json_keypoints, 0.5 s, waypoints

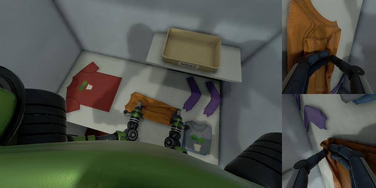R 363 -189 39, 81 -6 -59, -57 15 -81, 4, tips 0 -10 144, 12 10 145, -12 10 146. L 361 69 46, 76 -6 -64, 64 -5 76, 3, tips 0 10 144, 12 -10 146, -12 -10 145. Base. Camera 88 11 891, 39 7 -92, 19 -98 0
{"right": {"points": [265.6, -181.9, 109.6, 369.4, -190.9, 48.9, 355.8, -187.4, 29.8], "thumb": [0.0, -10.5, 144.2], "index": [11.5, 10.2, 145.3], "middle": [-11.5, 10.4, 145.7]}, "left": {"points": [269.8, 75.5, 123.4, 368.5, 68.0, 54.7, 354.0, 69.2, 37.4], "thumb": [0.0, 10.0, 143.7], "index": [11.5, -9.8, 145.5], "middle": [-11.5, -9.7, 145.4]}, "base": [0.0, 0.0, 0.000]}

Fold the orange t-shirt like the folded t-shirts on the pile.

{"right": {"points": [262.1, -181.7, 115.3, 375.4, -193.3, 67.8, 342.8, -184.7, 22.0], "thumb": [0.0, -27.8, 145.6], "index": [11.5, 26.7, 146.7], "middle": [-11.5, 26.7, 146.3]}, "left": {"points": [268.1, 74.9, 129.0, 377.8, 66.6, 73.3, 341.5, 69.4, 30.0], "thumb": [0.0, 28.0, 145.4], "index": [11.5, -26.4, 146.9], "middle": [-11.5, -26.6, 146.4]}, "base": [-0.1, 0.0, 0.000]}
